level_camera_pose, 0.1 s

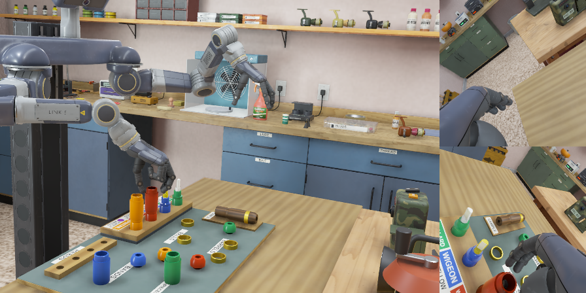R -154 387 1204, 4 100 3, 98 -5 19, 38, tips 15 19 124, 24 73 126, 7 73 125, -10 41 62, -22 40 55. L 116 195 1551, -1 100 0, -95 -1 32, 96, tips 15 12 123, 21 -106 124, 4 -106 125, -13 -107 122, -28 -104 102. Base. Camera 511, 1 22 98, 100 -6 0
R462597551504600503598495519038t500500500i500500500m500500500r500500500l500500500 L529549638499600500405499532096t500500500i500500500m500500500r500500500l500500500 B500500500

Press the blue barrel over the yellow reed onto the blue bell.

R462596551504600503598495519040t500499500i500502500m500503500r500500502l501500503
